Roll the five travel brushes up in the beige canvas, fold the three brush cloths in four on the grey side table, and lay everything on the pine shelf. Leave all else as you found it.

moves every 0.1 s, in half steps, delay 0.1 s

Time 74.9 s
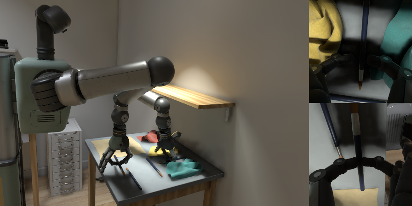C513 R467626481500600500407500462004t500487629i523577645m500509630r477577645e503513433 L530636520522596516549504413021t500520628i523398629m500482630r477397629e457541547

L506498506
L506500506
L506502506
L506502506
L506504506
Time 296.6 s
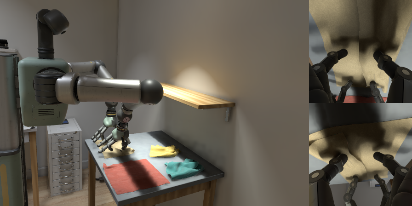C513 R457632539482593534409498458049t500466645i523603629m500532647r477601630e497535452 L443631563501600491591503541048t500534645i523397629m500468646r477399631e407529627

hold
hold
L497498501
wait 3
L503500499e504494498
L504500501
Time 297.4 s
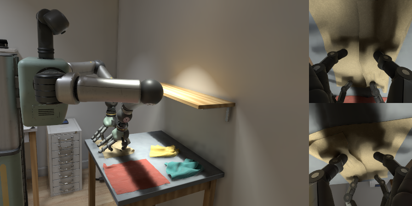C513 R457632539482593534409498458049t500466645i523603629m500532647r477601630e497535452 L443631564501600491591503541048t500534645i523397629m500468646r477399631e407529627

Rt500499500 L508498503
Rt500499500 L508498503
Rt500499500 L511498502
Rt500501500 L511498502
Rt500501500 L511498502
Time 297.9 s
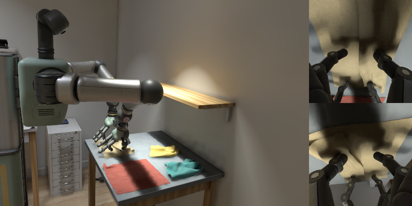C513 R457632539482593534409498458049t500466645i523603629m500532647r477601630e497535452 L445631564501600491591503541048t500534645i523397629m500468646r477399631e408528626

L508498503
L508500503
L506500502
Rt500499500 L504498501
L503498499
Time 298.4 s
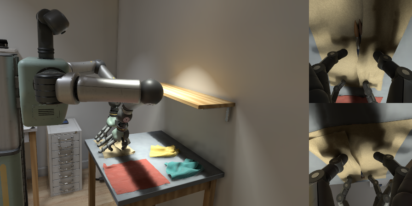C513 R457632539482593534409498458048t500467645i523603629m500532647r477601630e497535452 L448631565501600491591503541048t500534645i523397629m500468646r477399631e408528626

hold
hold
hold
R498496499 L498496499
R499490497 L498494499498500499500
